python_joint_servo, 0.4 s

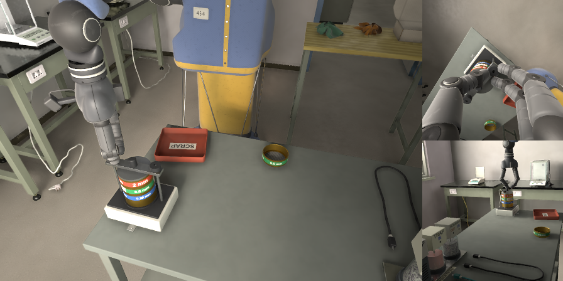R joints 132 5 -146 84 -42 46 -45, 889 -55 172, 0 0 -100, -84 -54 0, 8, tips 0 -17 176, 15 19 178, -15 8 174. Torso joints 459. Base. Camera 1289 267 580, -75 -19 -63, -23 97 -1
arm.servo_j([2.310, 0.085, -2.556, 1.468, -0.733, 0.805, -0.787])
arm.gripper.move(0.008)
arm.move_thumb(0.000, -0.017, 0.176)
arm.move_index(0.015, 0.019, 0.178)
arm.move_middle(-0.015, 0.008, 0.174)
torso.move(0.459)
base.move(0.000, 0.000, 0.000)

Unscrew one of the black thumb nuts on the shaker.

arm.servo_j([2.318, 0.095, -2.561, 1.492, -0.718, 0.799, -1.546])
arm.gripper.move(0.000)
arm.move_thumb(0.000, -0.004, 0.171)
arm.move_index(0.015, 0.006, 0.173)
